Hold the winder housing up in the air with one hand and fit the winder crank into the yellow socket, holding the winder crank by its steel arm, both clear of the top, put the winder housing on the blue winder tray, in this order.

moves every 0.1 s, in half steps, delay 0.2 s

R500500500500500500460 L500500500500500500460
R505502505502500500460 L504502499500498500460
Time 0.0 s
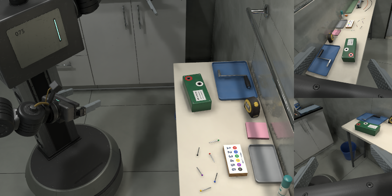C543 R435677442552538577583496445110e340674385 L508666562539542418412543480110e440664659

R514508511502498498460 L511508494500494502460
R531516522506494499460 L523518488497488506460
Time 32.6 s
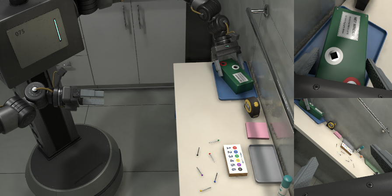C543 R448688450598518506518419445110e346670386 L574731530524573436406500465096e506658607

L451440525508490489500
L431442530511486486500
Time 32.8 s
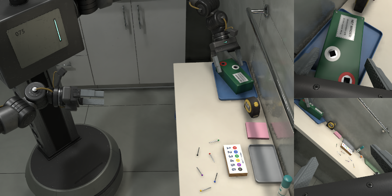C543 R448688450598518506518419445110e346670386 L571725532526574438407502463104e504656612

L419448532511482484500
L413452533513480482500
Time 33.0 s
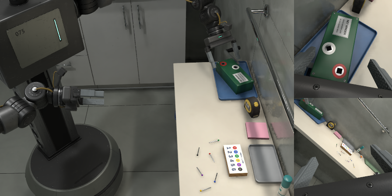C543 R448687450598518506518418445110e346670386 L565719535533574442409508458110e499655620

L413454533513480482500
L421458530513482484500
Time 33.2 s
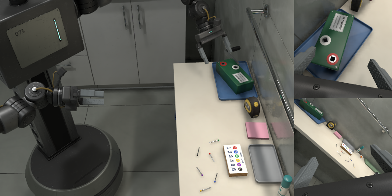C543 R448687450598518506518418445110e346670386 L556714539542574448413516453110e494655627

L435466523510486488500
L454476516507490493500
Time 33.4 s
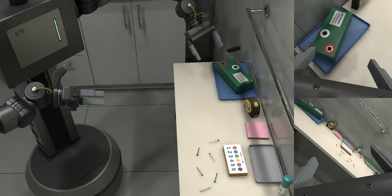C543 R448687450598518506518418445110e346670386 L547710542550574454418523448110e490655631

L474488509505494497500
L489494504502496498500
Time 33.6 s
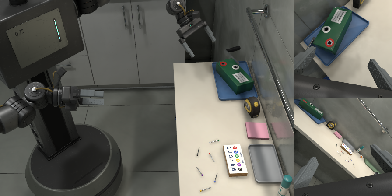C543 R448687450598518506518418445110e346670386 L542707544554573458421528445110e489655632

hold
hold
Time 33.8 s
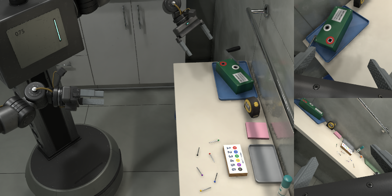C543 R448687450598518506518418445110e346670386 L541706544555573460422529445110e489655632

hold
hold
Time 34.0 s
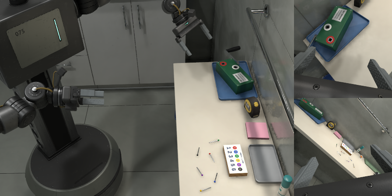C543 R448687450598518506518418445110e346670386 L541706544556573460422529444110e489655632

L500502500
L500504500
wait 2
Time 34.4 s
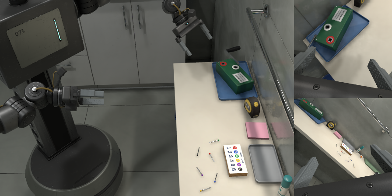C543 R448687450598518506518418445110e346670386 L541706544555573460422529444110e489655632

L500500500
hold
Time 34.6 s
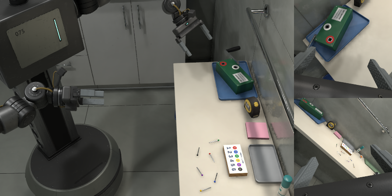C543 R448687450598518506518418445110e346670386 L541707544555573460422529444110e489655632

hold
hold
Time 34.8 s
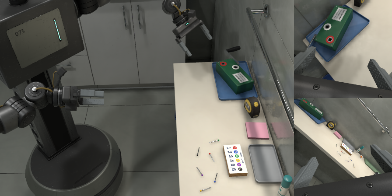C543 R448687450598518506518418445110e346670386 L541707544555573460422529444110e489655632

hold
hold
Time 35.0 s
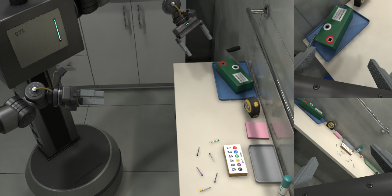C543 R448687450598518506518418445110e346670386 L541707544555573460422529444110e489655632

hold
hold
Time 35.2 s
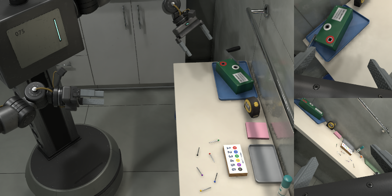C543 R448687450598518506518418445110e346670386 L541707544555573460422529444110e489655632

done
